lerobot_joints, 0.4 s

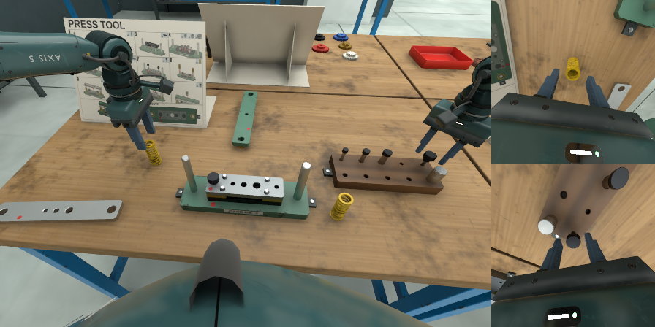R joints 80 71 -85 78 -92 85 -119, 465 -503 921, 0 0 -100, 82 57 0, 43. L joints 104 30 -119 73 -72 73 -62, 564 205 943, 0 0 -100, -98 17 0, 52. Torso joints 400. Base. Head -5 48. Camera 108 -7 1326, 67 -6 -74, -9 -100 0
{"right_j1.pos": 80.2, "right_j2.pos": 71.4, "right_j3.pos": -85.2, "right_j4.pos": 77.9, "right_j5.pos": -92.0, "right_j6.pos": 85.0, "right_j7.pos": -118.6, "right_grip.pos": 39, "left_j1.pos": 103.7, "left_j2.pos": 29.6, "left_j3.pos": -118.8, "left_j4.pos": 73.0, "left_j5.pos": -71.6, "left_j6.pos": 73.0, "left_j7.pos": -62.3, "left_grip.pos": 47, "t1.pos": 399.8, "forward.pos": 0.0, "left.pos": 0.0, "turn_left.pos": 0.0, "pan.pos": -5.0, "tilt.pos": 47.9}

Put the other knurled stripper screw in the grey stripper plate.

{"right_j1.pos": 79.7, "right_j2.pos": 71.3, "right_j3.pos": -85.4, "right_j4.pos": 77.7, "right_j5.pos": -92.1, "right_j6.pos": 84.3, "right_j7.pos": -118.7, "right_grip.pos": 3, "left_j1.pos": 103.7, "left_j2.pos": 29.6, "left_j3.pos": -118.8, "left_j4.pos": 73.0, "left_j5.pos": -71.6, "left_j6.pos": 73.0, "left_j7.pos": -62.3, "left_grip.pos": 47, "t1.pos": 399.8, "forward.pos": 0.1, "left.pos": 0.0, "turn_left.pos": 0.0, "pan.pos": -5.0, "tilt.pos": 47.9}
